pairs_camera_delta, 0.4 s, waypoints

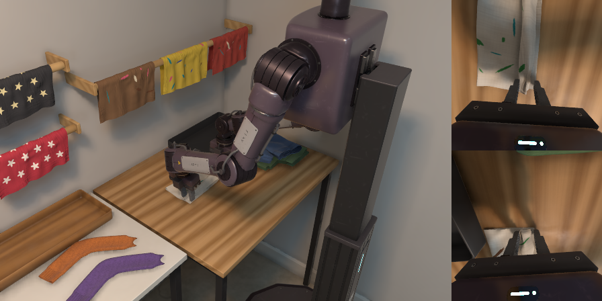R -13 78 1724, -7 87 49, 79 35 -51, 30. L -140 167 1576, 8 75 65, 79 35 -50, 30. Base. Camera 1822, 3 -84 -54

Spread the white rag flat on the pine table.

R: position x=+6 y=-60 z=-43 rotation rx=+0.0 ry=+0.0 rz=-0.1 | L: position x=+7 y=-60 z=-43 rotation rx=-0.1 ry=+0.0 rz=+0.0 | base forward=+0 left=+0 turn_left=+0.0
